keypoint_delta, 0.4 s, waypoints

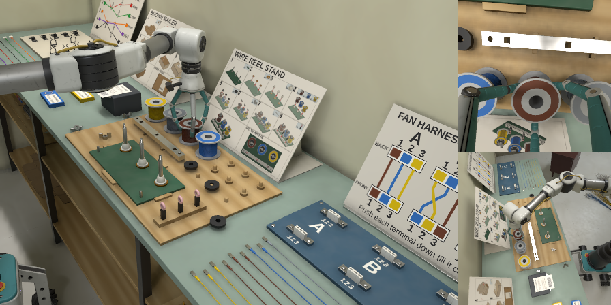R -90 697 1336, 0 100 1, -18 -1 98, 51, tips 0 -31 198, 29 16 199, -28 17 198. Base. Camera 747, 2 50 86, 100 -5 0

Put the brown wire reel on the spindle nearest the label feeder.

R497485498496499516502500485t500517496i476486492m524486493 B500500500
